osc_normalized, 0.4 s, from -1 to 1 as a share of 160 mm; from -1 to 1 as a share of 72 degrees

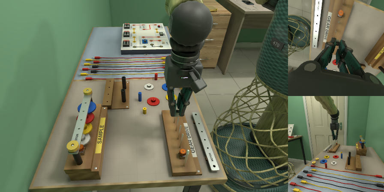R 654 207 127, 0 0 -100, 99 -13 0, 12. Camera 817 577 499, -14 -75 -65, -98 18 1

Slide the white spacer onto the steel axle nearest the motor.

[-0.023, 0.279, -0.054, 0.000, 0.000, 0.000, 1.00]
